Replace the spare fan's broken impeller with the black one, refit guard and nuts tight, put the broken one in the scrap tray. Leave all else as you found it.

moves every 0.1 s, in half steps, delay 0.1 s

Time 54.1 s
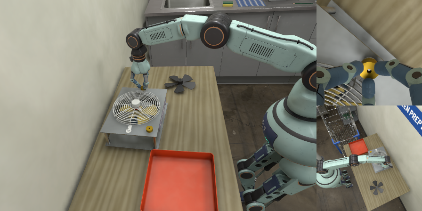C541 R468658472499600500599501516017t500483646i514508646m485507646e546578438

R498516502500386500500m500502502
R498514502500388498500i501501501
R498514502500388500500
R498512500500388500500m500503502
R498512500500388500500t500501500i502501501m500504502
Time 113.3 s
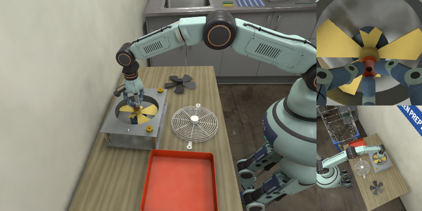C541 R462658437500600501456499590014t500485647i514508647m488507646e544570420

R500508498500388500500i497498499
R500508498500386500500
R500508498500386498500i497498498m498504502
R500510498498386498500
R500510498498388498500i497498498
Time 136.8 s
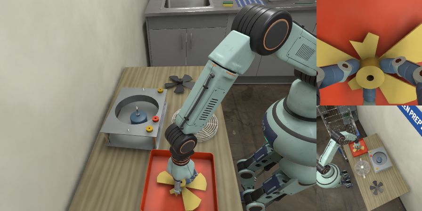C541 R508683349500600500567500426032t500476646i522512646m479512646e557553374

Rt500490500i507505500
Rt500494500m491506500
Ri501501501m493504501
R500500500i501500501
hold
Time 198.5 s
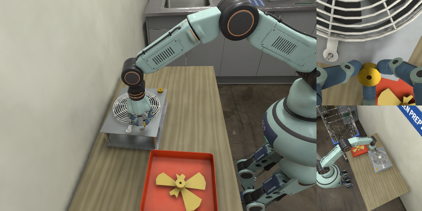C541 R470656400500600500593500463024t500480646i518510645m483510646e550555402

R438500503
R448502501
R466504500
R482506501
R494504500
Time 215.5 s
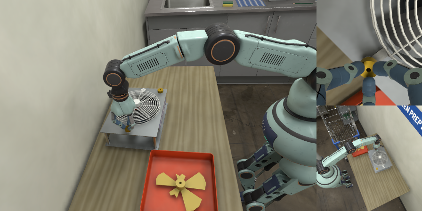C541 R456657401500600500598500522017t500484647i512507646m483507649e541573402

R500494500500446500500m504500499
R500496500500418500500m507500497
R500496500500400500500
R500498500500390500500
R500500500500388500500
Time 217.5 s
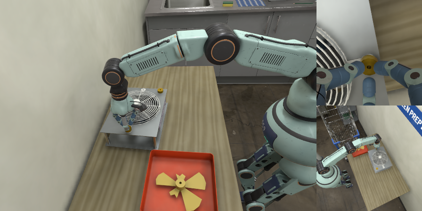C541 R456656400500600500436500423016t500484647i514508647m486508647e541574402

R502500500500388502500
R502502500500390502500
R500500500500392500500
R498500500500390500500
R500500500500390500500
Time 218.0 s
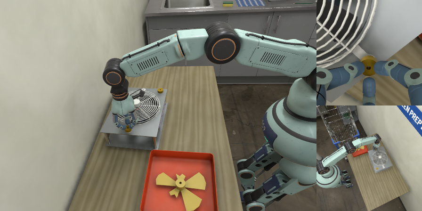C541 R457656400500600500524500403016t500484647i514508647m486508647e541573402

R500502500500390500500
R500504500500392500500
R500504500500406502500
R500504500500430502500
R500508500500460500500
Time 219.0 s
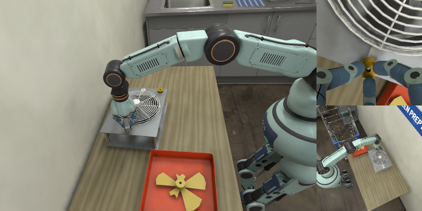C541 R457657401500600500595500468015t500484647i513506646m486509647e541574402

R498508498500608498500m502498499
R498508500500608498500i500503501
R498508500500608500500
R498508500500610500500i500504502
R500508500500610500500m502497499
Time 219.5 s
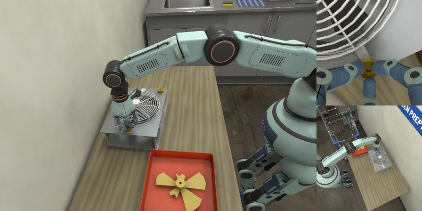C541 R457658400500600500529500404015t500484647i513506646m486509647e541574402

R500508502500610500500i500504502
R498508502500610500500i500505502
R500508502500610500500m503497498
R500508502500610500500m504497498
R500508502500610500500
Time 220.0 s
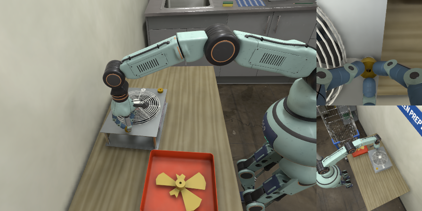C541 R456657400500600500434500425015t500484647i513507646m485509647e541574402

R500508502500610498500i501504502m505496498
R500508502500610498500
R500510500500610498500m505496497
R500510500502610500500m505496497
R502510500502610498500i501504502
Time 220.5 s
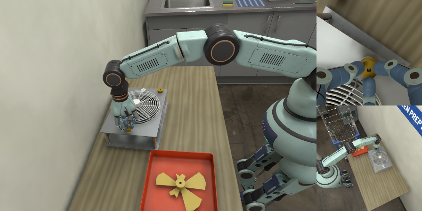C541 R456657400500600499403500526015t500484647i513507647m486508647e541574402

R502512500500610498500i501505502
R502514500500610498500m506496497
R502514500500610498500
R502516500500610498500
R502516500500608498500m506496496
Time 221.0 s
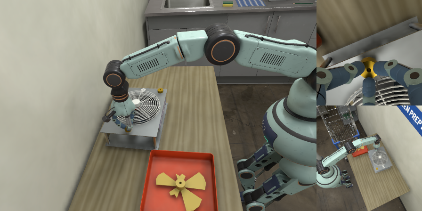C541 R456658400499600500462500593015t500484647i513507646m486508647e541574402

R502516500500610498500m507496496
R502516498498610498500
R500516498498610498500i501506502
R500516498498606496500
R500516498498588496500m508496496
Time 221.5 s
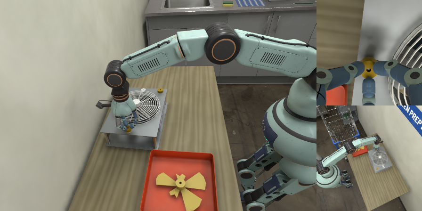C541 R456658401499600500558501582015t500484647i513507646m485508647e541573402

R500516498500564498500
R500516498500536498500i501506503
hold
R500516500498504498500m508495496
hold
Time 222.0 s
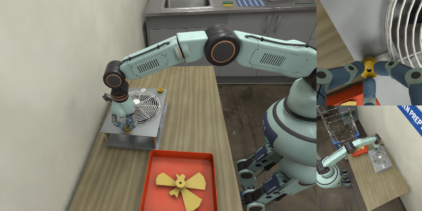C541 R456658400500600501589500545016t500484647i514507646m486508647e541575402

R500516500498506500500
R500516500498530500500m509495496
R500516500498552498500
R500516498498540498500
Ri501507504
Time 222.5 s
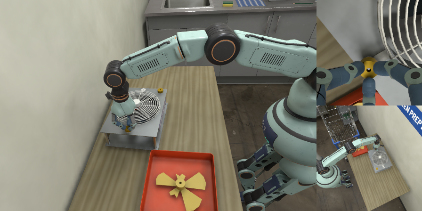C541 R456658401499600500597500523015t500484647i513507646m486508647e541574402

Rm509495496
hold
R500514500m510495495
R500506500
R500496500500498498500
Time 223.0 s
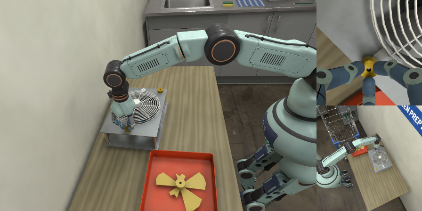C541 R456657401499600500598501521015t500484647i513507647m486508647e541574402

R500494500500480498500m503499498
R500494500498454500500i500500499m495503503
R500496500498426500500i500495498m493504504
R500496500500404500500i500495498
R500498500500394502500i500497498
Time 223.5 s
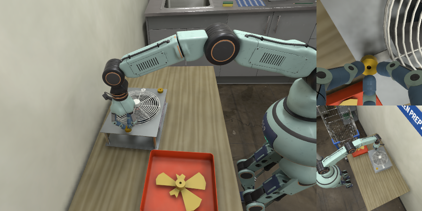C541 R456656400500600500586500552014t500484647i513511648m490506646e541574402

R500500500500392502500
R500500500500392500500m499500500
R500500500500390500500
R500502500500392500500
R500502500500390500500
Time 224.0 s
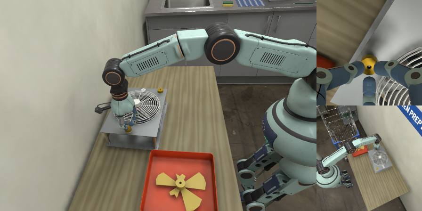C541 R456656400500600500502500600015t500484647i513508646m487507647e542573402

R500502500500392500500
R500502500500394500500
R500504500500414500500
R500506500500438500500
R502516500500466500500
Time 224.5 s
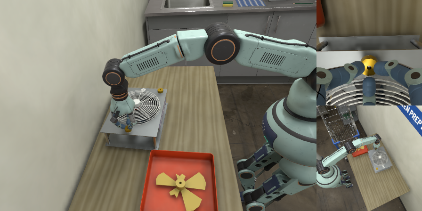C541 R456656400500600500416500555015t500484647i513508646m487507647e541574402

R502522500500494500500
R500516500500528500500
R500516498500560498500m499501501
R500516498500588498500i499501501
R502516498498604498500
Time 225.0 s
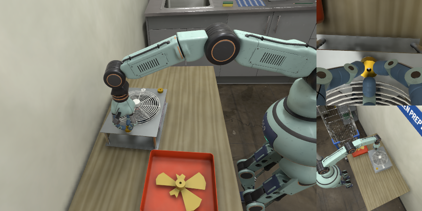C541 R456658401499600500423499564014t500484647i514506646m488507646e541574402

R502516500498612498500
R502516500498612498500i499503502
R502516500500614498500i499505502m496497502
R502516498500614498500
R504516498498614498500i500507502
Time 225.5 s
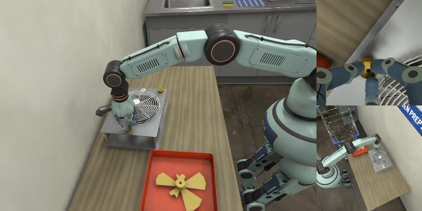C541 R456658401499600500513500599013t500484647i514502646m490510646e541574402

R504516498498612498500i501508503m494496503
R502514498500596498500i501509503m492496503
R502514498500576498500i502511503m491496503
R502516498498546498500m490496503
Ri502512503m489496503
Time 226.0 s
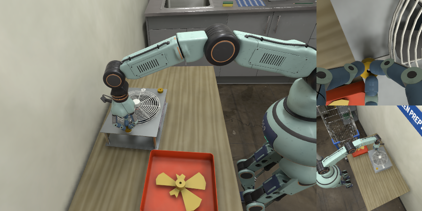C541 R456658401499600501586500551011t500484647i512503646m491509645e541574402

Ri503512503
Rm488495504
R502514496500506498500i505511504m487495504
R502514496500530498500m486495504
R500516496500552500500i506509504m485495504
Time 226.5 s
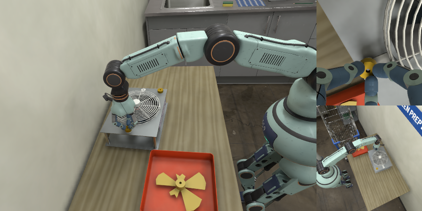C541 R456658401500600500590500544011t500484647i510508646m491508646e541574402

R500516496500540500500i507509504m485496504
hold
Ri507509504m487499504
Ri507508504m487500504
R500514496t500495500i509504501m482504504
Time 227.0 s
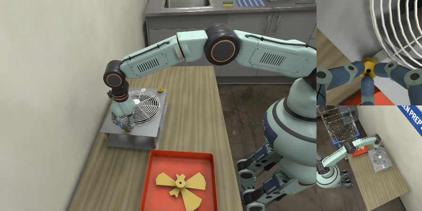C541 R456658401499600500598500521015t500484647i513512648m487504646e541574402

R498502498t500485500i510501498m472511503
R500488498t500483499i508499497m469513502
R502472500500498500500t500490500m482511501
R504460506500490500500t500498500m505504499
R509468518500470500500t500502501m512500499
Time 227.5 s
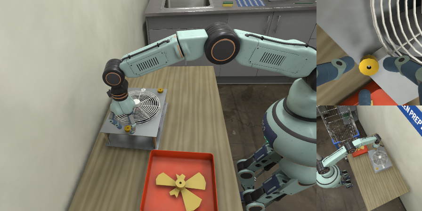C541 R457655400500600500598500522052t500468646i525515647m461515648e542572402

R514480531500450500500t500502500m511499499
R522490543500428500500m506499499
R527498551500412500500i499500500
R529500558500404500500
R529500558500398500500
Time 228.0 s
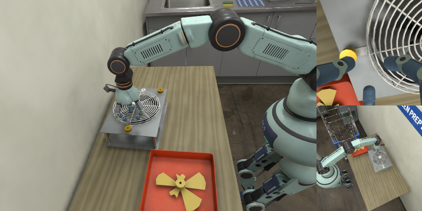C541 R461650410500600500573500569044t500471647i526515647m474515647e545563407

R529500560500396500500
R531502560500396500500
R531502560500396500500
R529500560502398500500
R529500560502396500500
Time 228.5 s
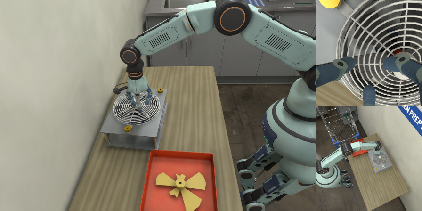C541 R470650426499600499485500599043t500471646i525515647m474515647e550555414

R529500560500396500500
R529502562500396498500
R531502562502396498500
R531500560500396500500
R529500558500398500500
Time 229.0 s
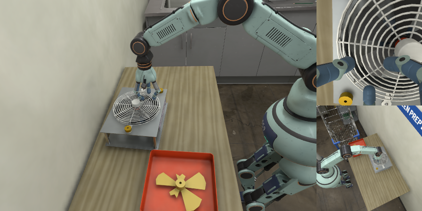C541 R478650443500600500410500543043t500471646i525515647m474515647e555551422

R529502558500396500500
R529502558500396500500
R527502555502398500500
R525504551502402500500
R522508543500414500500
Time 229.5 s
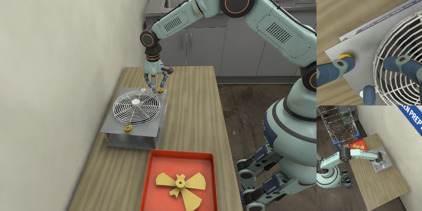C541 R486650458500600500413500450043t500471646i525515647m474515647e559548429

R516510533500430500500
R509510520502452500500
R504508508502470500500
R502504502500486500500
hold
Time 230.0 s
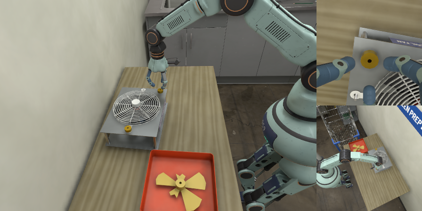C541 R490653466500600500455500411043t500471646i525515647m474515647e560548433

R500500500
hold
R500502500
R500510500
R500522500
R500532498
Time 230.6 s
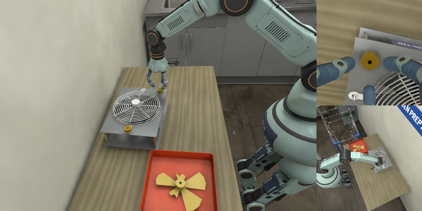C541 R490654466500600500456500410043t500471646i525515647m474515647e559549433

R500536498
R500532500
R498526500
R500514500
hold
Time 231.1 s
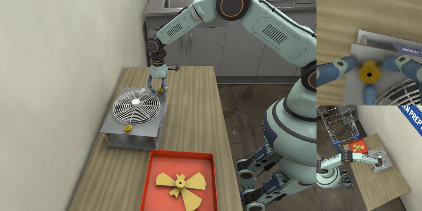C541 R490662466500600500456500410043t500471646i525515647m474515647e557553434

R500502500
Ri501500500
Rt500506500i495497500m505497500
Rt500512500i490494500m510494500
Rt500512500i490494500m510494500
Rt500502499i497498499m503498499
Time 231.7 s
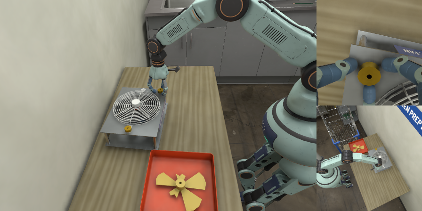C541 R490662466500600500456500410033t500476647i521513647m478513647e557553434

R500502500t500503498i494496497m505497497
Rt500507496i490494494m509495495
R500500500t500505498i494496497m505498498
R500490500
R498478500
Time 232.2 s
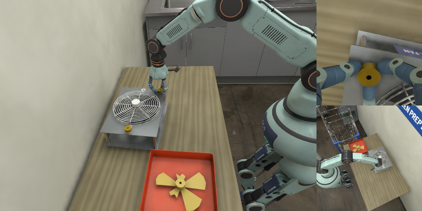C541 R490662466500600500456500410024t500480646i517511646m483510645e557553434

R492472502500494500500i495496498
R484472505500486498500
R465480510500474498500t500505498i494495497m505497498
R449492513500462500500t500506497i492495496m506496497
R437500517500452500500t500507497i491494495m507495496
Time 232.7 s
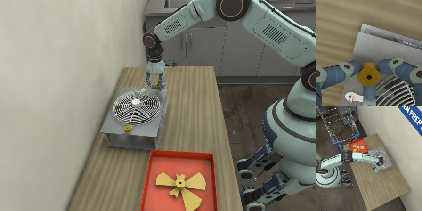C541 R485656467501600500470500405024t500480646i518510646m483510646e555557435

R431500519500448502500
R437500517500454502500i492494496m507496497
R451500514500462502500
R468504508500476502500
R482506505502488500500
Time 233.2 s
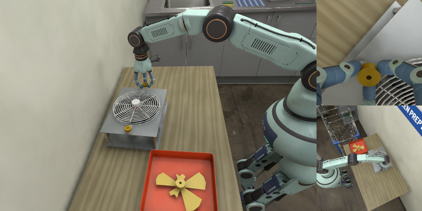C541 R470656471501600500508500400024t500480646i517510645m483510645e548573437

R494504502502496500500
hold
R500500500500500502500
hold
hold
